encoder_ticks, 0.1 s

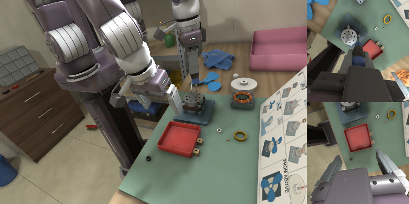R joints 18 8 39 104 26 36 -124, 379 -233 214, 3 26 -97, 99 -11 1, 94. L joints -34 24 28 80 0 49 64, 421 -57 244, 0 1 -100, 49 -87 -1, 29. Torso joints 803. Base. Camera 584 -545 497, -49 66 -57, 87 43 -24
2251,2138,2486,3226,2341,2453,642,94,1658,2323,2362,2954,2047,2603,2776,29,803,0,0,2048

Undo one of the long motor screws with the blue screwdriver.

2251,2138,2486,3225,2341,2454,643,94,1659,2336,2359,2944,2050,2606,3103,0,802,0,0,2048
